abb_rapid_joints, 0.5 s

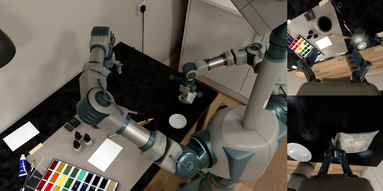R joints 94 32 -106 103 87 -72 42, 468 -99 32, -3 5 -100, 48 -88 -6, 4. L joints 144 40 -131 83 -55 90 -150, 531 299 354, 0 0 -100, 0 -100 0, 96. Torso joints 284. Camera -254 540 1197, 56 -30 -77, -47 -88 0
T_ROB_R: MoveAbsJ [93.7,32.2,-105.9,103.1,86.9,-71.5,42.4], vmax, fine, tool0;
T_ROB_R: g_MoveTo 4.3;
T_ROB_L: MoveAbsJ [144.2,39.9,-130.7,83.2,-54.5,90.1,-149.9], vmax, fine, tool0;
T_ROB_L: g_MoveTo 96.0;
Set_torso [284.1];

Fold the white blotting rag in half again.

T_ROB_R: MoveAbsJ [87.4,41.9,-95.7,93.0,111.1,-69.6,15.6], vmax, fine, tool0;
T_ROB_R: g_MoveTo 6.0;
T_ROB_L: MoveAbsJ [144.0,40.0,-130.8,83.4,-54.6,89.9,-149.8], vmax, fine, tool0;
Set_torso [285.7];
